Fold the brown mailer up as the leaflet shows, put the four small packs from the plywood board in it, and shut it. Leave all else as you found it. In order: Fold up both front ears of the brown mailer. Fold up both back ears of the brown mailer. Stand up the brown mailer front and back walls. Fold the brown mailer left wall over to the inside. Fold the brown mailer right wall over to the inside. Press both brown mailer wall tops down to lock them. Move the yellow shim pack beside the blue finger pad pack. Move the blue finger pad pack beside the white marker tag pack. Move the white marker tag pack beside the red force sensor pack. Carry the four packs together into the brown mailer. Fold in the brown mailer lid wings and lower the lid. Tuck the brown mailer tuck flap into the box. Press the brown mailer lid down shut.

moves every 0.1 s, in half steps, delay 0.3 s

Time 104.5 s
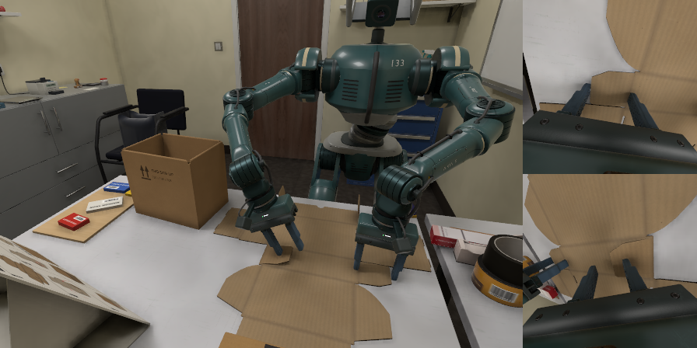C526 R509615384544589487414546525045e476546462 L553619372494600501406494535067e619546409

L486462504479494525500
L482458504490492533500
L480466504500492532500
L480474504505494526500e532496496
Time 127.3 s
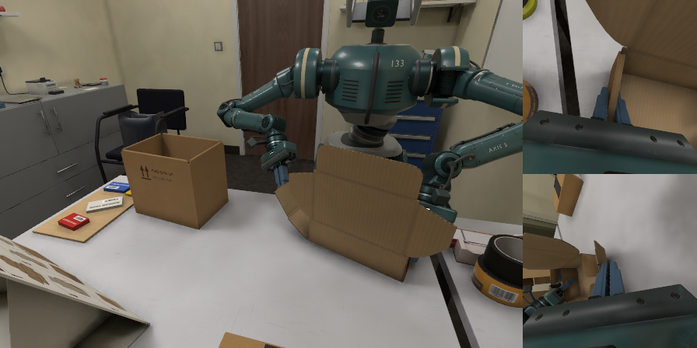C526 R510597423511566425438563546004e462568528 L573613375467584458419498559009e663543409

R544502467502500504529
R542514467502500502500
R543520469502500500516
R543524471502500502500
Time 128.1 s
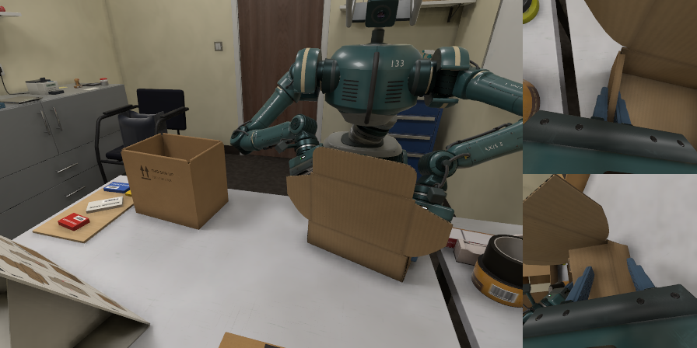C526 R529597409509568428435559548060e476586501 L573613375468584457420500559009e661543409

R509524493510500513500
R504522498512500515497
R500524500512500515490
R498524502514500516500e517504478
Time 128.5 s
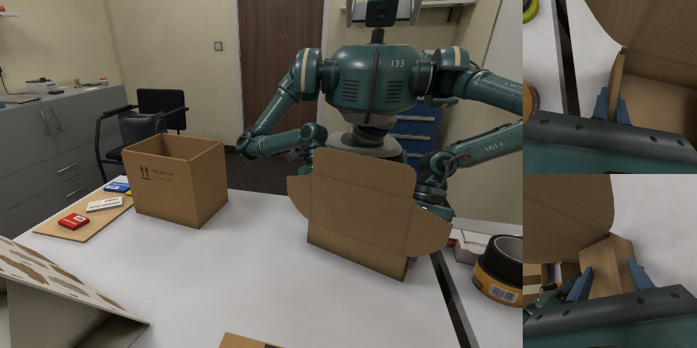C526 R534603405506571430432555550060e481589496 L573613375468584457420500559009e661543409

R498526500516500518490
R496528502517500520491
R496528502517500520490
R496524502518500520490e504482463
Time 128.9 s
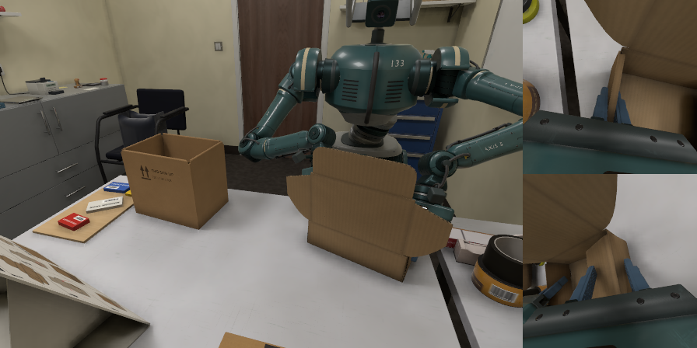C526 R534606405497577436427542554048e484589490 L573613375468584457420500559009e661543409

R496520502519500522500e498470452
R500530500521500526500e506468447
R500534498524500529500e515470444
R500526498524500529500e520470445
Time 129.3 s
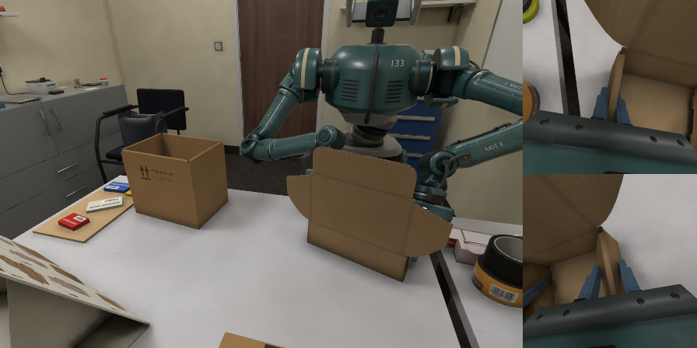C526 R532610406484582446422523558033e486588484 L573613375468585457420500559009e661543409

R500516498519500526497e518470451
R500506500512500515500e511480471
R502504498505500505490
R500504500500500500490
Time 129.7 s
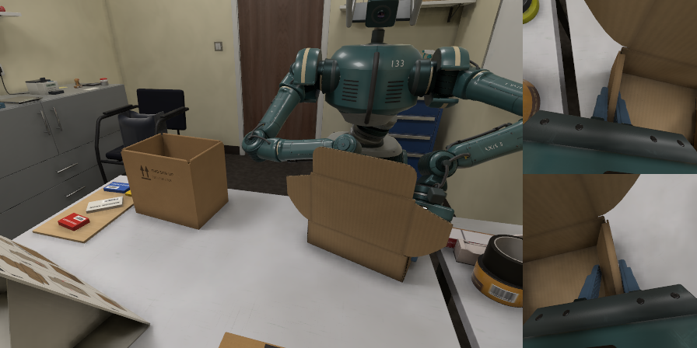C526 R532615406466585459420497559032e489581472 L573613375468585457420500559009e661543409

R500502500498500496474e490490499
R496502502497502494500e484486500
R496500502497500494500e482486504
R498500500495500493500e483490508
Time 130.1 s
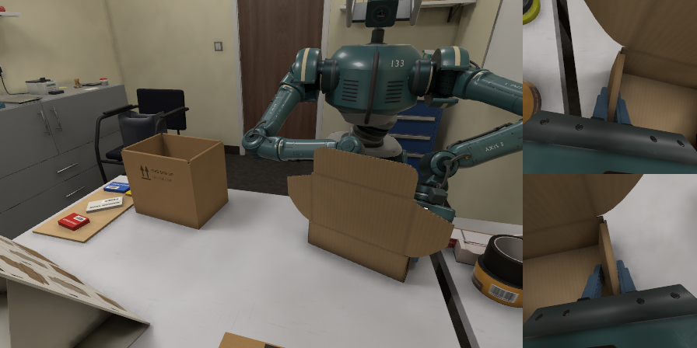C526 R532615407464584461419493559024e489578469 L573613374468585457420500559009e661543409

R496500500493502489500e477488511
R496498502490502485500e470486516
R498498500488500483500
R500500500498500496500e488482497
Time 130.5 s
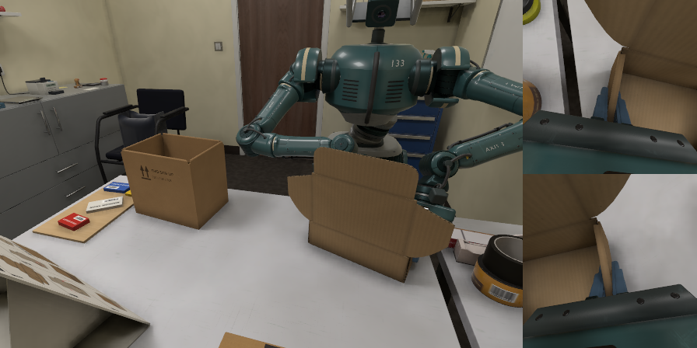C526 R530615408470585456419502559009e483575471 L573613375468585457419500559009e661543409

R502502498507500507500e503474475
R502502498507498507500
hold
hold
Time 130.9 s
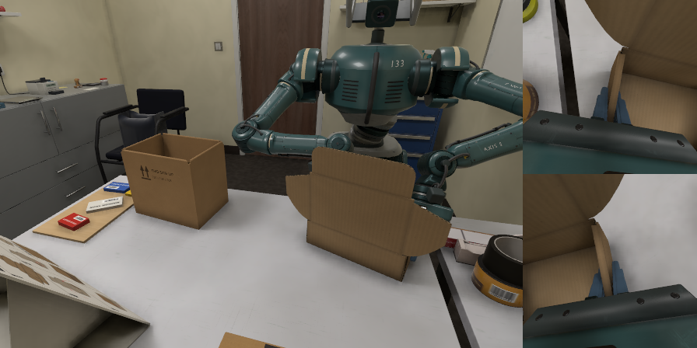C526 R530615408470585456420502560009e481573471 L573613375468585457420500559009e661543409

R491500495500492498500e484482502 L499506510500492500500
R481500492500484500500e466464506 L499504522500482500500
R469500490500472500500 L495504539500472500500
R462500488500466500500 L490504550502466500500e467514494
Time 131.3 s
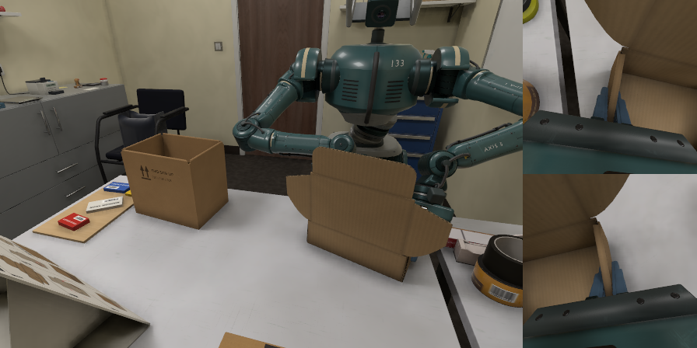C526 R530615408469585457419500559009e482570469 L573613375468585457419500559009e661543409

R460500487500462500500 L487504556502462500500e459516493
R462500484500462500500 L487504560502460500500e451520494
R466500484500462500500 L485504560502460500500e443522495
R468500482500462500500 L481504561500462500500e437524497
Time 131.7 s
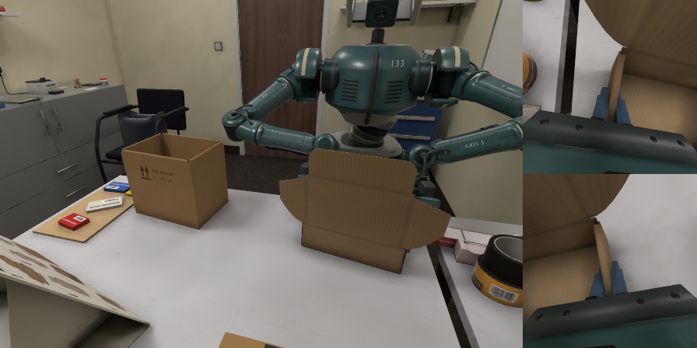C526 R523615406479585451408500540009e474563473 L572613383479585451408500540009e657545408

R472500483500462500500 L477504561500462500500e434526500
R474500483500462500500 L475504563500460502500e428528505
R478500484500462500500 L473504564500462502500
R480500484500462500500 L469504564500462502500
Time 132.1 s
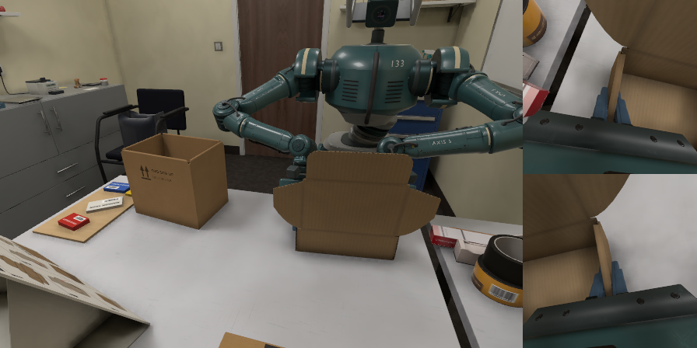C526 R516615403494585447401500512009e465558481 L569613395494585447401501512009e646549407

R484500486500462500500 L465504565500462502500e418526520
R486500488500464500500 L465504561500462502500e418506518
R491500491502470500500 L468504552500468502500e427492515
R495502493502478500500 L474504539500476500500e441488513
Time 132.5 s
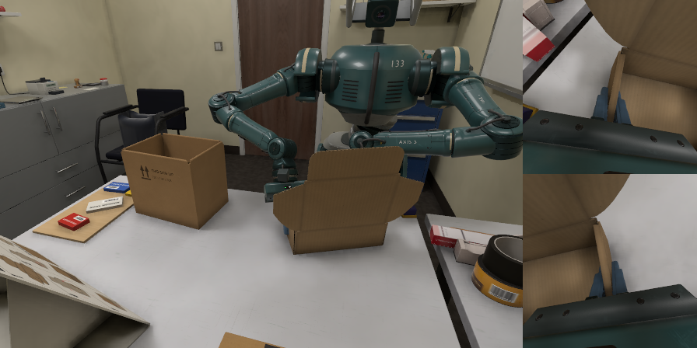C526 R510615399510585447402500482009e461553487 L564613408509585447401500483009e630555409

R500502496500488500500 L484504520e469492508
Le488496503
L498504502500500502500
L498504500
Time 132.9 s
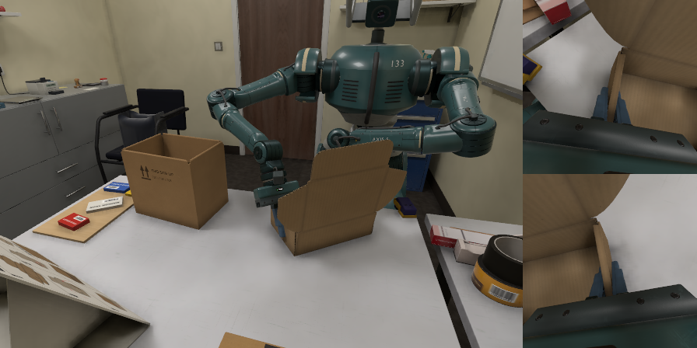C526 R508615398520584450407500462009e460550488 L558613418521585451407501462009e615555412

R504502500502502500506 L498506500500500500506
R502508498500502502500 L498510500502500500500e494496501
R500516498500502504500 L498518500502500498500e490492501
R500524500499502508500 L498526500503502496500e486496504
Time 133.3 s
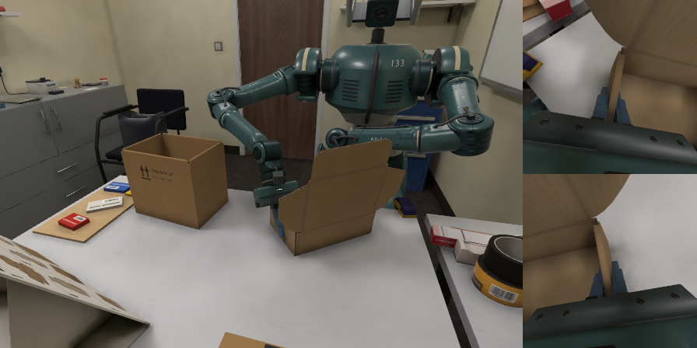C526 R508615398521584451408500462009e460550488 L558613418521585451408500462009e614554413

R500534500497502510500 L498532500505502491500e483500506
R500542500497502510506 L498534498507500489500e483506508
R502544502499504510500 L498538496505500489506e483512510
R502544502501504508506 L498536496503498490500
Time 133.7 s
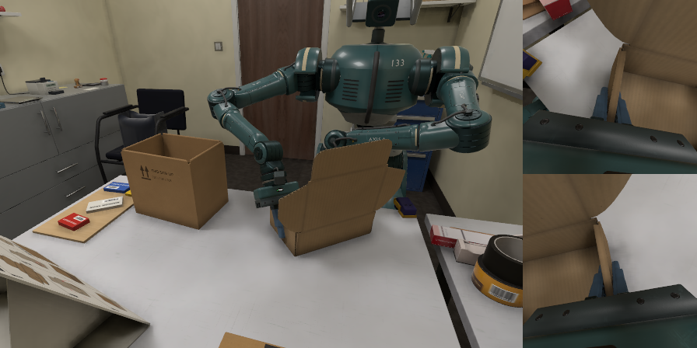C526 R508616397519584449408497461011e460550487 L558615418522584451407502462010e613553413

R502542502501504506510 L499532494501498490510
L499530494499498488504
hold
R504538502 L499528492493496491500
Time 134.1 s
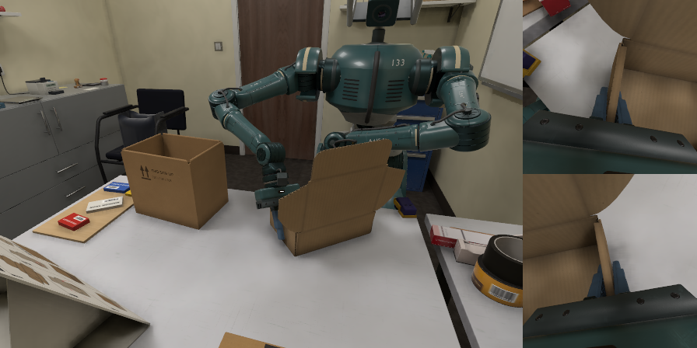C526 R508617397516584449408493461017e461551486 L558616419522586455407505464015e612552413

R504538502498504500500
R506538501498504500496
hold
R506538501498504498496
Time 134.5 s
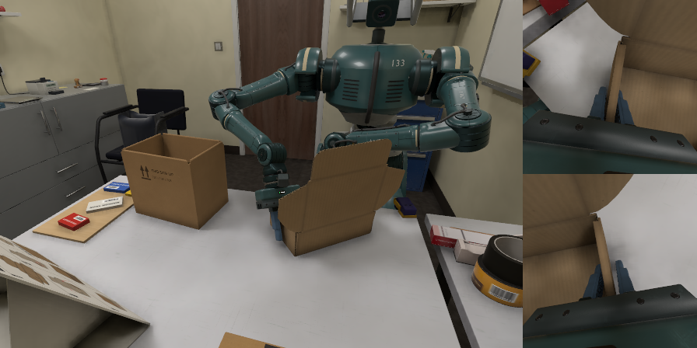C526 R507617397514585449408492461022e461551486 L558617419522587456407506465015e612553413

hold
hold
hold
L501528492
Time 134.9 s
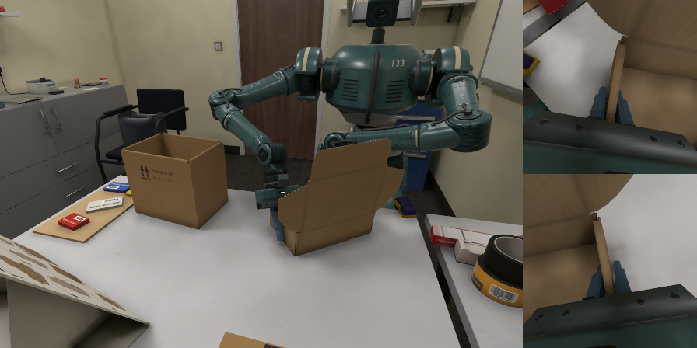C526 R507618397514585450408492461016e461551486 L558617419522587456407506465015e612553413

hold
hold
hold
hold
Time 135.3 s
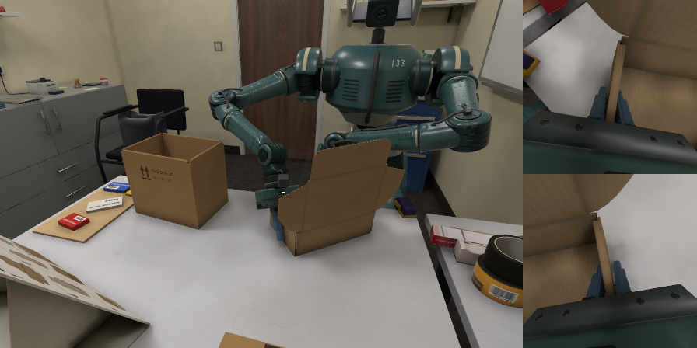C526 R507618397513585450408492461016e461551486 L558617419522587456407506465015e612553413

hold
hold
hold
hold
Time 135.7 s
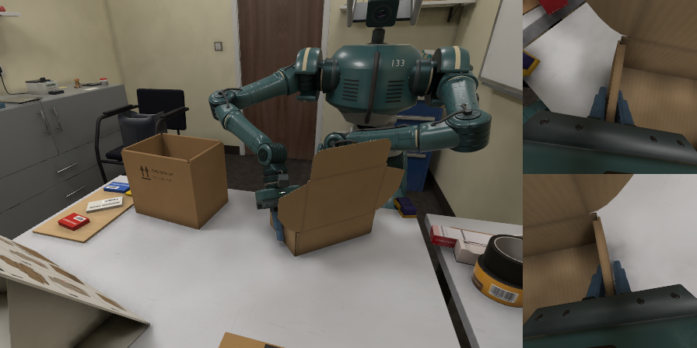C526 R507618397513585450408492461016e461551486 L558617419522587456407506465015e612553413

hold
hold
R506536499
hold
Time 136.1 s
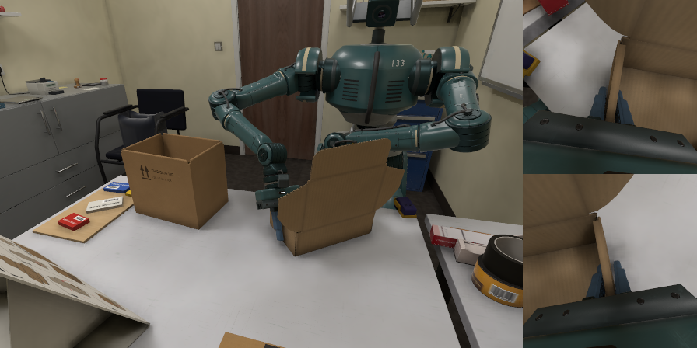C526 R507618397513585450408492461016e461551486 L558617419522587456407506465015e612553413

hold
hold
hold
R504516498497502494500 L501510492489494495500
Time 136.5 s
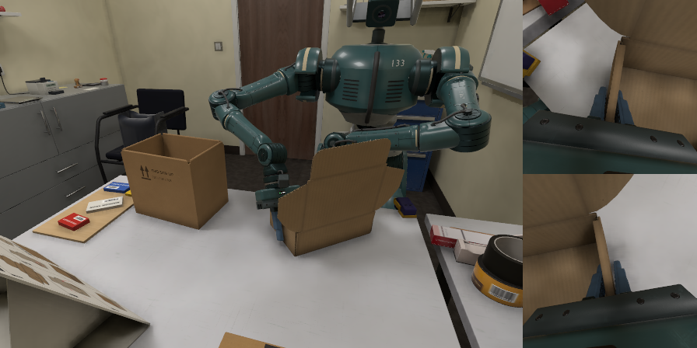C526 R507618397513585450408491461016e461551486 L558617419522587456407506465015e612553413

R502502498499502490500 L501496492488494499500
R500506496 L501500494490494497500
R498518496494502503500 L502512496495496491500
R498532498495502507500 L502528498499498490500
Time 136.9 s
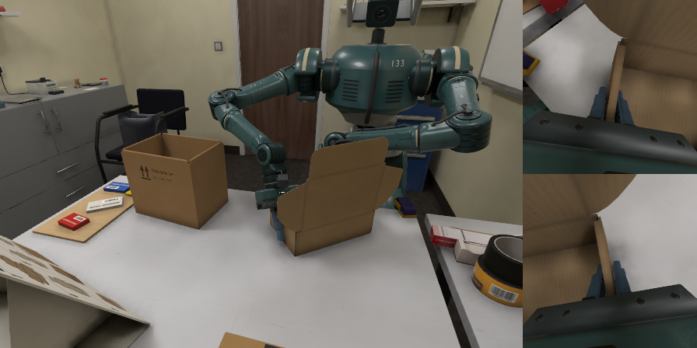C526 R508617397516586451408494460015e461551486 L558616419522587455407505464015e613553412

R500542500 L500538498499498492500
R500544500 L500538498
R502544502500502500500
L502534496495498493500
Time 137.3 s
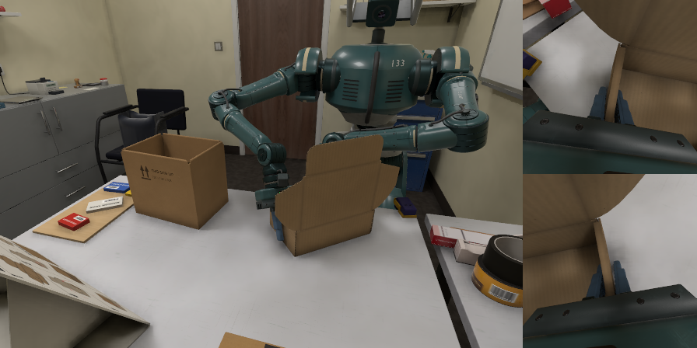C526 R507617397514584448408491461016e461551486 L558616419524586455407507463015e611553413

hold
R502536500500502498518 L501526494493498491519
R502502500 L499498494495498495500
R500462500498500500500 L498464496498500498500e491462493
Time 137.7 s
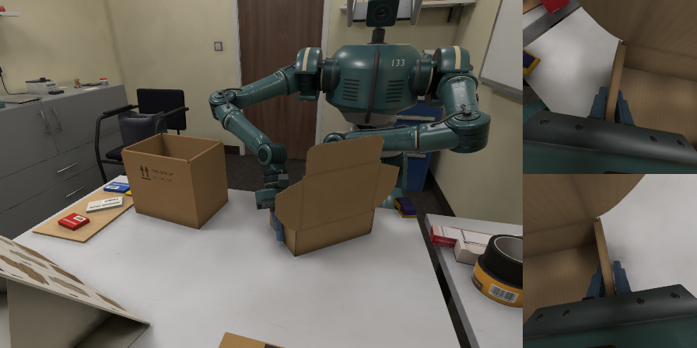C526 R507618397514585449408491461016e461551486 L558617419523587457407506463015e612553413

R494428515 L489430511496500500500e479418490
R486412538496504500500 L486410534500500502500e467390496
R482422552508516497500 L491412541507500505500e482404498
R482426552518526496500 L504418538513502507500
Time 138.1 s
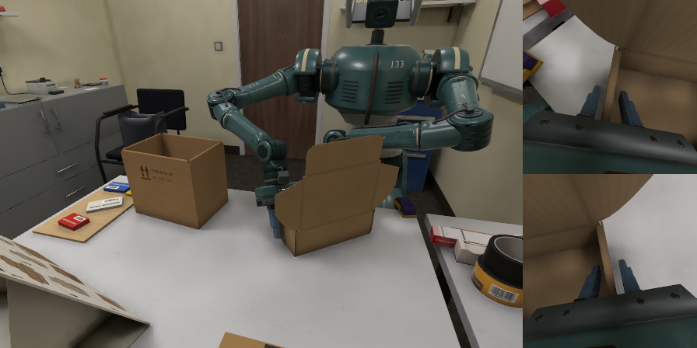C526 R507613397514586450409492460034e461550486 L557612419523588458407507463034e612551412

R481430557522532497500 L538434528517504508500e546434484
R475436563522534497513 L569452520517504508500e580444476
R472440570524534495500 L588466512517504510500
R472444572524532495500 L595474507517504510500
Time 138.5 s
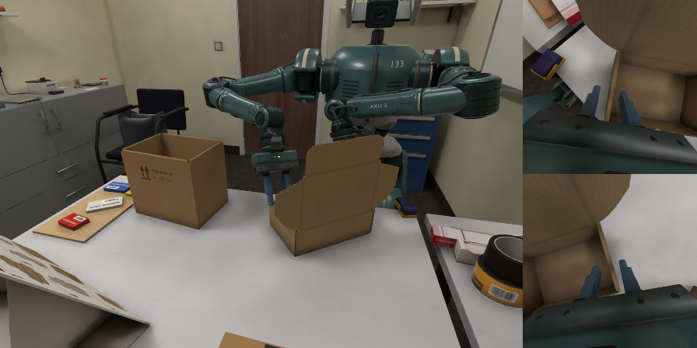C526 R504595408509589455404495472034e456542494 L557594427519591463406505465034e610532411

R471444574524534495500 L597476505517504508500
R469444574524534497500 L595478505517506508500
R469444574524534497500 L577484505517506508500
R470444572526532495500 L557488503515504508500
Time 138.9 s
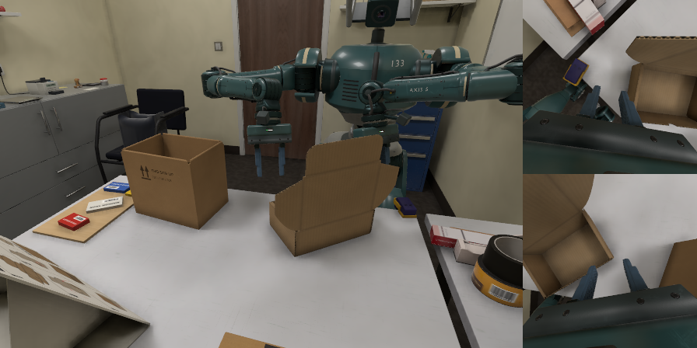C526 R498582422502594467400501495047e454535501 L575586429511596473405502469034e630524406

R471444574526534495500 L530494500511502505500
R472446570524534497500 L510500501
R475456559524534497500
R483468542524530495500
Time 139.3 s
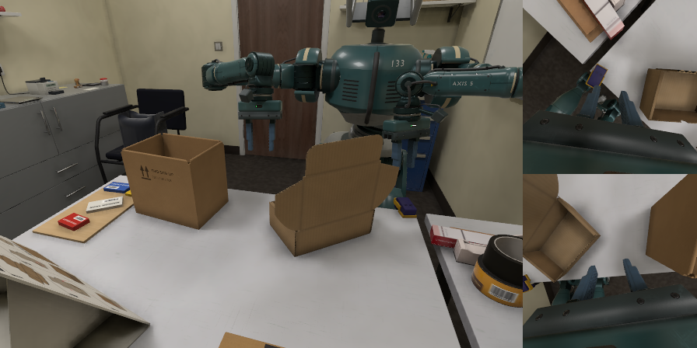C526 R492570437500599483402503519047e453531508 L590583430504599484404500473034e654525407

R491484523516520496500
hold
hold
R500500500
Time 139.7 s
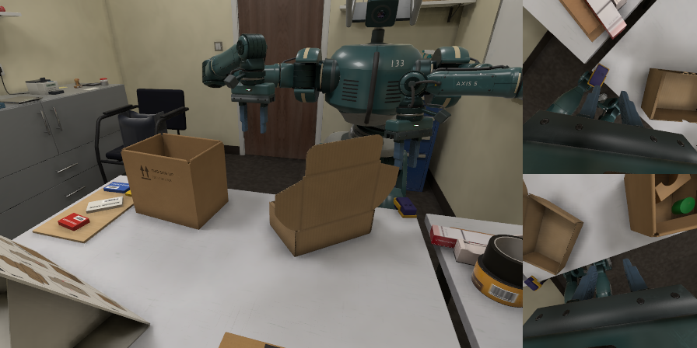C526 R487561448500600499409501541047e453528512 L590583430504599485404500473034e657525407

hold
hold
hold
L502500502
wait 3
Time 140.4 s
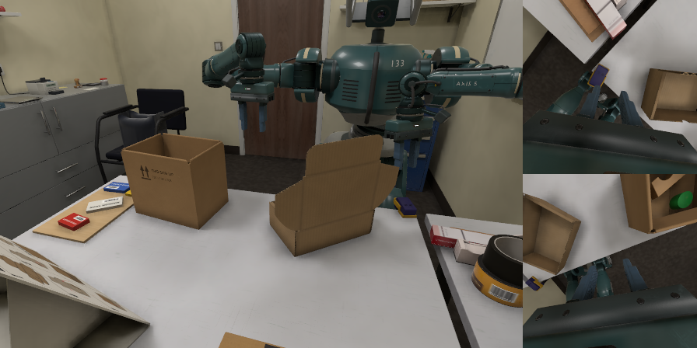C526 R487561449500600500410500543047e453528512 L590583430504599485404500473034e657525407

B500499500
B500497500
B500494500
B500491501
B500488501
B500484501
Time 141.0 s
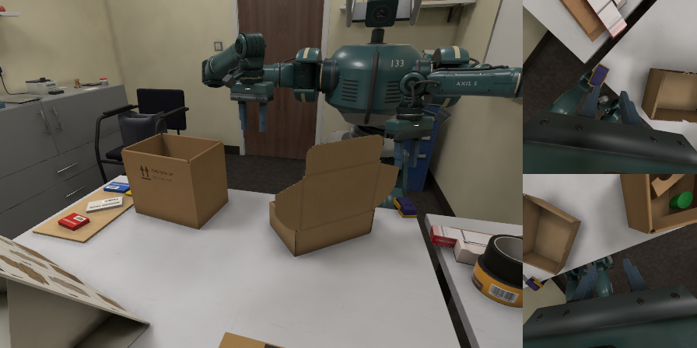C526 R487561449500600500410500543047e452528512 L590583430504599485404500473034e656525407

B500481501
B501478501
B501476501
B501474501
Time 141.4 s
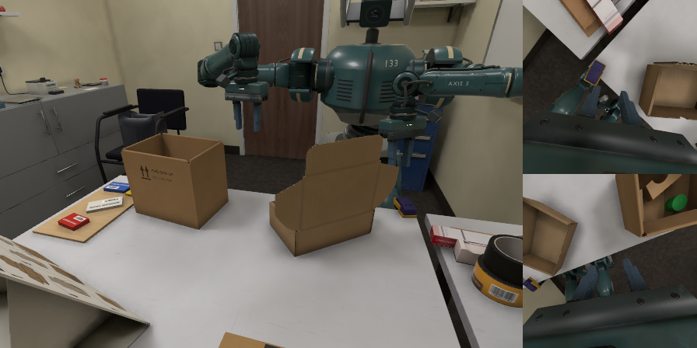C526 R482561450500600500409500542047e447528513 L586583432504599485404500472034e652525409

B500472502
B500469502
B501467502
B501465502
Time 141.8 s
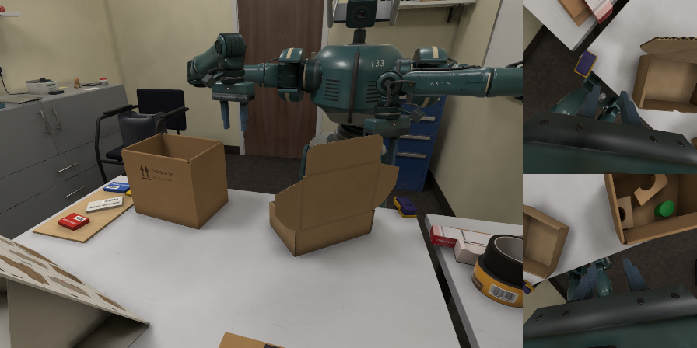C526 R473561452500600500409500542047e438528515 L576583434505599485404500472034e643525412

B501464502
B501462502
B501461502
B501460502
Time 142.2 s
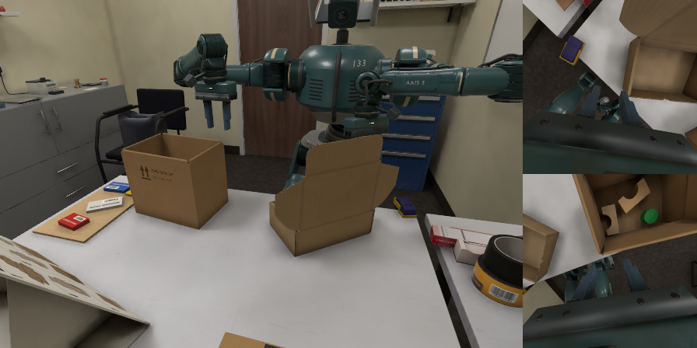C526 R460561455500600500409500542047e424528518 L564583438505599485404500472034e630525416

B501460502
B501460502
B500460502
B500459502
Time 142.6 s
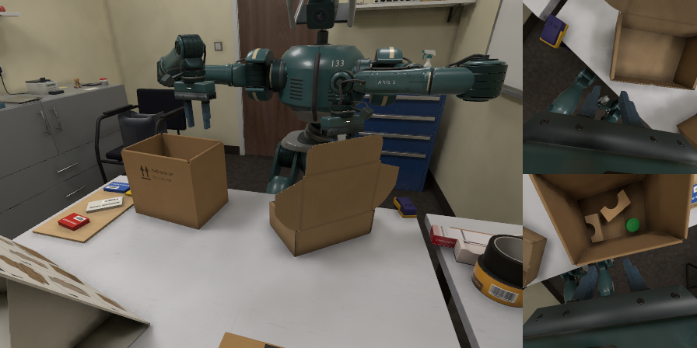C526 R444561459500600500409500541047e409528522 L548583443505599485404500471034e615525421

B501460502
B501461502
B501462502
B501463502
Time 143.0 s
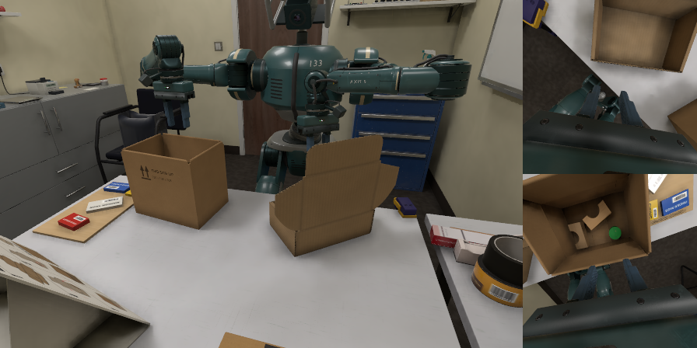C526 R428561463500600500409500540047e392528525 L532583447505599485404500470034e599525426

B501464502
B501466502
B501468502
B501471502
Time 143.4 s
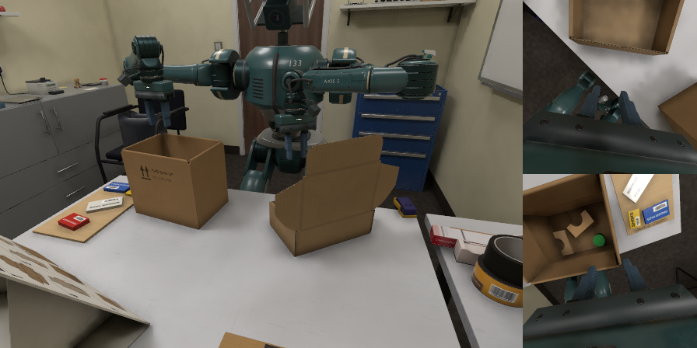C526 R413561467500600500408500540047e376528529 L517583451505599485405500470034e584525430

B500473501
B500475501
B500477501
B501480501
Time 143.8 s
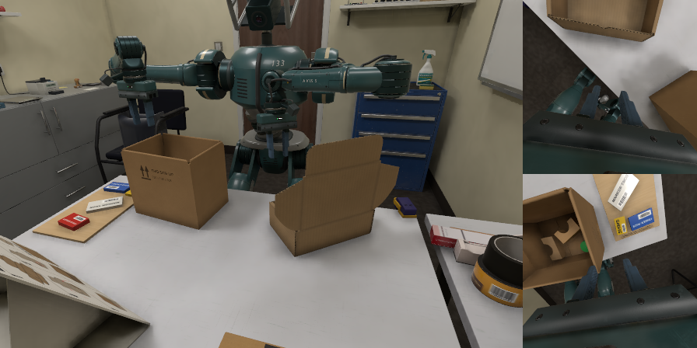C526 R400561469500600500408500539047e363528531 L504583454505599485405500469034e571525434

B501483501
B500486501
B500489501
B500493500
